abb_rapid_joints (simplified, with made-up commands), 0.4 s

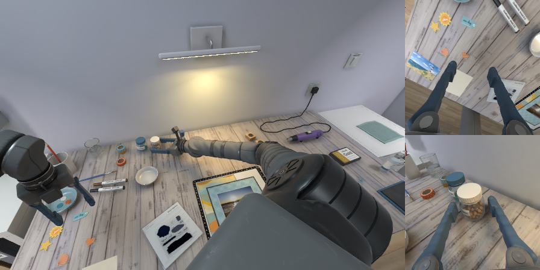R joints 25 50 -45 74 144 -5 94, 695 -389 31, 89 29 -34, 31 -95 0, 70. L joints 96 17 -105 91 -112 92 -141, 525 18 172, 0 0 -100, -10 -99 0, 72. Camera 77 -62 684, 50 -56 -66, -74 -67 0
T_ROB_R: MoveAbsJ [25.3,49.9,-44.9,73.7,144.2,-4.6,93.9], v10, fine, tool0;
T_ROB_R: g_MoveTo 69.6;
T_ROB_L: MoveAbsJ [95.8,16.9,-104.8,90.9,-111.9,91.9,-140.6], v10, fine, tool0;
T_ROB_L: g_MoveTo 71.6;

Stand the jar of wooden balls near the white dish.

T_ROB_R: MoveAbsJ [27.2,47.3,-45.1,69.9,143.9,-6.2,93.7], v40, fine, tool0;
T_ROB_R: g_MoveTo 29.6;
